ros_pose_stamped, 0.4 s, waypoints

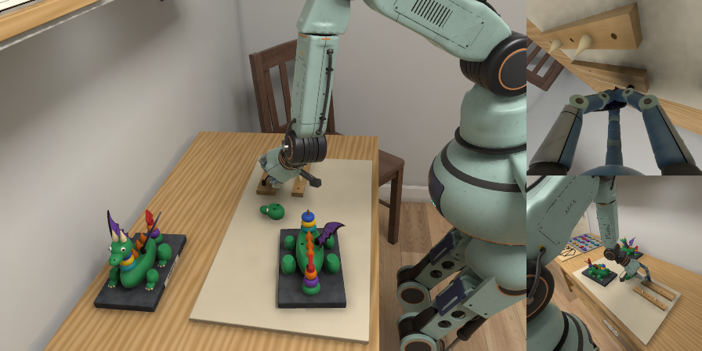R 467 -17 67, 44 -61 -66, 75 66 -11, 1, tips 0 -7 146, 6 3 146, -10 6 146. Base. Camera 243 934 684, 22 -81 -54, -98 -20 -8
pose: {position: {x: 0.4670, y: -0.0168, z: 0.0673}, orientation: {x: 0.357, y: 0.840, z: -0.212, w: 0.350}}
gripper: {position: 0.0013}
thumb: {thumb_x: 0.0000, thumb_y: -0.0067, thumb_z: 0.1456}
index: {index_x: 0.0063, index_y: 0.0033, index_z: 0.1458}
middle: {middle_x: -0.0105, middle_y: 0.0059, middle_z: 0.1462}
base: {forward: 0.0000, left: 0.0000, turn_left: 0.000}

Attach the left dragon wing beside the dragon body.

pose: {position: {x: 0.4671, y: -0.0169, z: 0.0743}, orientation: {x: 0.357, y: 0.840, z: -0.212, w: 0.350}}
gripper: {position: 0.0000}
thumb: {thumb_x: 0.0000, thumb_y: 0.0006, thumb_z: 0.1416}
index: {index_x: -0.0037, index_y: -0.0019, index_z: 0.1390}
middle: {middle_x: 0.0004, middle_y: -0.0005, middle_z: 0.1399}
base: {forward: -0.0002, left: 0.0001, turn_left: 0.000}
